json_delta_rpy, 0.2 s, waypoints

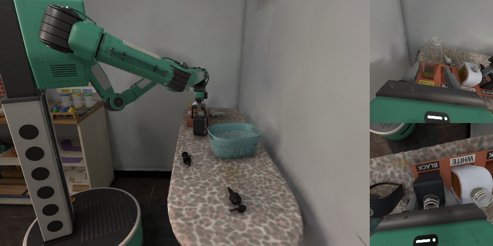R 684 9 793, 0 0 -100, 44 90 0, 56. L 736 283 876, 82 -39 -42, -43 -90 0, 67. Base. Camera 129 -1063 1170, 37 86 -35, 92 -40 -1

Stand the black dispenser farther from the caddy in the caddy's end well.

{"right": {"position": {"x": -0.7, "y": 0.2, "z": -4.8}, "grip": 0.46}, "left": {"position": {"x": 0.0, "y": 0.2, "z": -0.1}}, "base": {"forward": 0.3, "left": 0.1, "turn_left": 0.0}}
